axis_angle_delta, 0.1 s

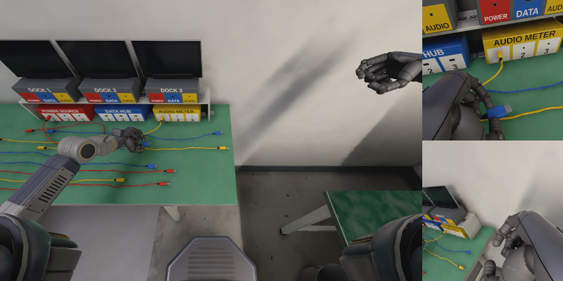R 480 -384 1143, -16 81 -56, 98 20 0, 11, tips 17 29 107, 18 66 108, 6 43 74, -10 40 66, -22 39 60. L 489 262 851, 8 -49 -87, -99 -15 0, 5, tips 18 -32 106, 18 -60 108, 6 -44 63, -10 -42 56, -22 -42 51. Base. Head 0 54. Camera 106 -1 1412, 59 0 -81, 0 -100 0

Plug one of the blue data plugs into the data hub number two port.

right position: 0.0 0.0 0.0; gripper: 1.2; thumb: 0.0 0.0 0.0; index: 0.0 -0.1 0.0; middle: 0.0 0.0 0.0; ring: 0.0 0.0 0.0; little: 0.0 0.0 0.0
left position: 1.1 2.3 1.6; rotation: 0.00 -0.05 1.00 9.0; gripper: 0.0; thumb: 0.0 -0.3 -0.1; index: 0.1 0.6 -0.3; middle: 0.0 0.0 0.0; ring: 0.0 -0.2 -0.1; little: 0.1 0.1 0.1
base: 0.0 0.0 0.0
head: -0.2 -0.1
